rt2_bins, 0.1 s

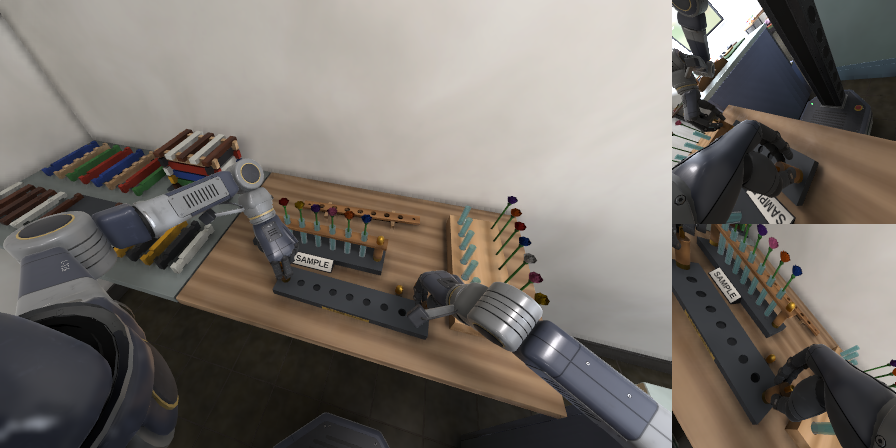R 416 -93 84, 0 0 -100, 92 38 0, 15, tips 17 31 125, 24 58 125, 6 65 126, -10 43 56, -22 42 51. L 418 258 83, 0 -1 -100, 60 80 -1, 12, tips 17 -34 124, 24 -59 124, 6 -62 125, -11 -43 56, -22 -42 51. Base. Camera 110 24 631, 66 19 -73, 27 -96 0

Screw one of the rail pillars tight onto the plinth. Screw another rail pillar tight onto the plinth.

0 128 128 129 128 128 138 208 128 126 128 128 130 128 128 130 128 128 128 128 128 128 128 128 128 128 128 129 138 217 128 130 128 128 127 128 128 127 128 128 128 128 128 128 128 128 128 128
